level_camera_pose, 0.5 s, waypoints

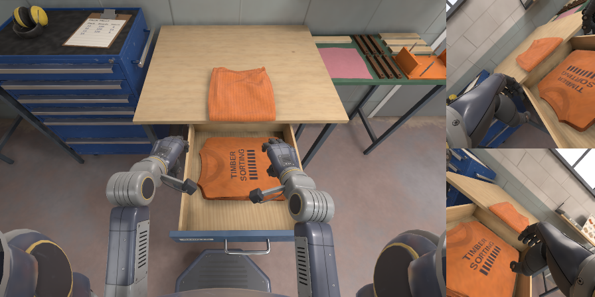R 140 555 314, -5 91 42, -11 -42 90, 52, tips 15 13 124, 21 80 125, 4 80 125, -13 81 121, -27 83 109. L -126 541 310, 6 96 28, -21 29 -94, 47, tips 14 -16 124, 21 -78 125, 4 -79 125, -13 -79 121, -28 -81 110. Base. Head 0 57. Camera 776, 0 84 54, 100 0 0
R535639328495591542489458590052t500500500i500500500m500500500r500500500l500500500 L468635327506596528479529406047t500500500i500500500m500500500r500500500l500500500 B500500500 E500500

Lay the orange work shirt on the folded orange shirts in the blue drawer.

R540640356492591540483459590055t500498500i500501500m500502500r500502500l500502500 L476638357506594532483533407054t501505500i500495500m500496500r500495500l500497500 E500499
